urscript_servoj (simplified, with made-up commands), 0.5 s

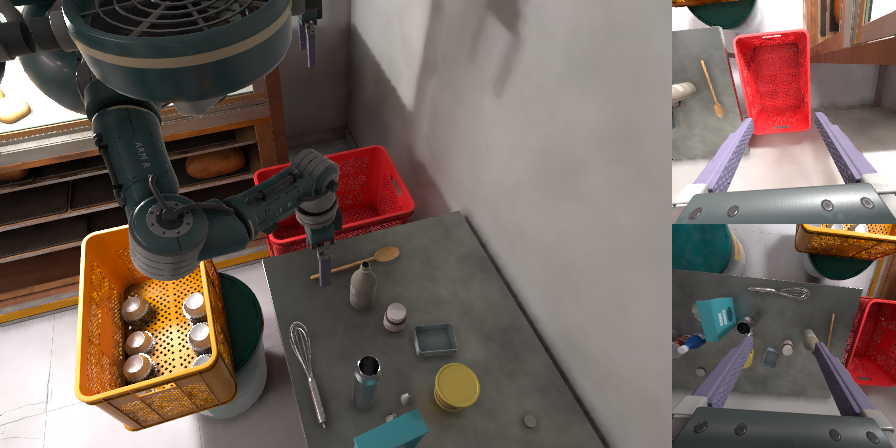R joints 10 80 -27 117 74 -80 32, 248 -340 504, 0 0 -100, 0 100 0, 80. L joints 60 46 -58 75 68 -93 22, 397 295 520, 0 0 -100, 0 100 0, 80. Torso joints 956. Camera 146 -770 1192, 18 58 -80, 96 -29 1
right: servoj([0.1700, 1.4041, -0.4702, 2.0486, 1.2831, -1.3892, 0.5563])
right: rq_move(0)
left: servoj([1.0466, 0.8111, -1.0202, 1.3111, 1.1910, -1.6206, 0.3914])
left: rq_move(0)
set_torso([0.956])

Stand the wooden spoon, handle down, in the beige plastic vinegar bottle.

right: servoj([0.4218, 0.9905, -0.6133, 2.0771, 0.9970, -1.6647, 0.7401])
right: rq_move(112)
left: servoj([1.1202, 0.8275, -0.9891, 1.3556, 1.2234, -1.7298, 0.4116])
